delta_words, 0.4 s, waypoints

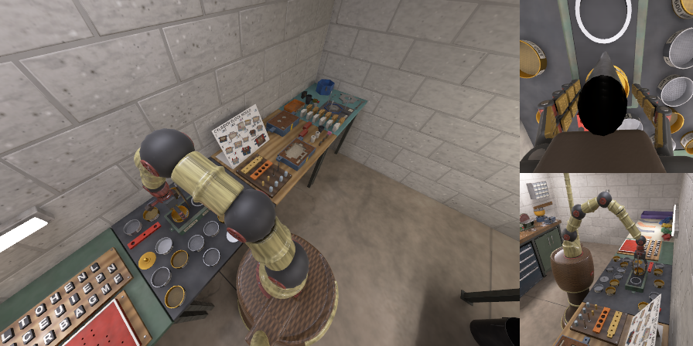R -435 869 413, 0 100 -1, 76 -1 -65, 96. Base. Camera 961, 0 79 62, 100 -1 0

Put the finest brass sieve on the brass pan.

R right 1 up 20 near 2 B500500500
